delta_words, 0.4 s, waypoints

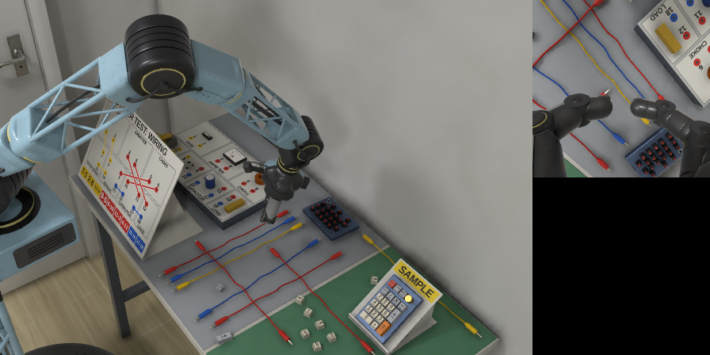R 10 1215 1283, -28 94 17, 12 -14 98, 19, tips 0 -22 158, 30 125 157, 0 20 160, -30 125 157. Base. Camera 1358, 0 65 76, 100 -1 0

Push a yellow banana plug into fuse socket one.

R right 25 up 1 near 87 tipnear 2 ccw 8 tipleft 1 close 1t500500500i500500500m500500500r500500500 B500500500
